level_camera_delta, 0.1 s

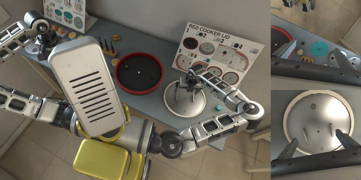R 272 885 445, 0 100 0, 99 0 -11, 110. L -336 590 456, 0 100 0, -97 0 26, 110. Base. Camera 957, -2 89 46, 100 3 0

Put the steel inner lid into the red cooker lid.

R503512499500501500500 L500500500 B500500500
